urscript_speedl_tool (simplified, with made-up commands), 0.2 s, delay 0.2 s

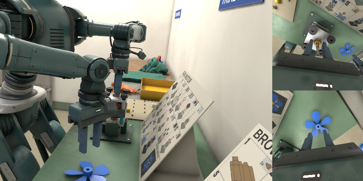R -90 324 579, 1 100 1, -60 1 -80, 36. L -45 243 862, -1 100 0, 19 0 -98, 30. Base. Camera 421, 3 27 96, 99 -11 0

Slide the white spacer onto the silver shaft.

right: speedl(in_tool([0.000, 0.000, 0.000, 0.00, 0.00, 0.00]), a=5)
right: rq_move(171)
left: speedl(in_tool([-0.001, 0.000, -0.087, 0.00, 0.00, 0.00]), a=5)
left: rq_move(185)
set_base([0.000, 0.000, 0.00])
